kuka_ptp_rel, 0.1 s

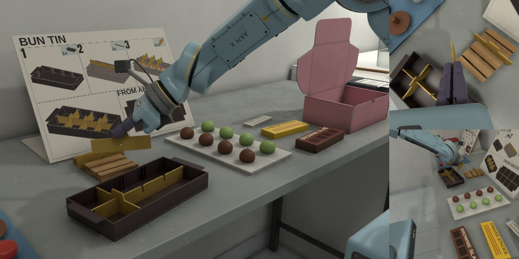R joints -71 43 -46 101 101 42 66, 544 454 110, 46 63 -63, 81 -58 0, 2. Torso joints 465. Camera -94 827 369, 71 -63 -33, -66 -75 2

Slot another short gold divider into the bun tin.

PTP_REL {A1 -3.14, A2 0.00, A3 -1.32, A4 1.32, A5 4.09, A6 -4.71, A7 2.79}
GRIP(0.0)
